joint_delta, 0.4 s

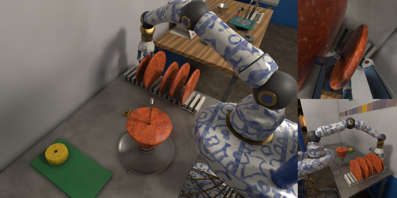R joints 14 66 -17 56 18 60 -29, 634 -224 133, 0 0 -100, 100 -2 0, 11, tips 0 -18 147, 7 6 147, -12 7 146. Torso joints 591. Base. Camera 173 558 767, 33 -62 -71, -85 -53 7

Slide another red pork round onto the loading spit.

R500499500501500499500505t500526485i473481476m527485480 B500500500
